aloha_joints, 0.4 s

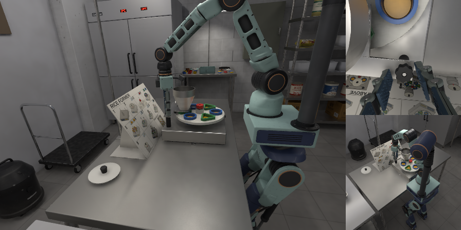R joints -19 24 -27 107 14 51 144, 491 -20 165, 0 0 -100, -36 93 0, 44. Torso joints 397. Base. Camera 257 839 502, 22 -90 -38, -98 -21 -6
[-0.331, 0.426, -0.464, 1.870, 0.243, 0.896, 2.522, 0.32, 0.397, 0.000, 0.000, 0.000]

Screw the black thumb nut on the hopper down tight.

[-0.203, 0.408, -0.302, 1.868, 0.155, 0.887, 1.831, 0.32, 0.397, 0.000, 0.000, 0.000]
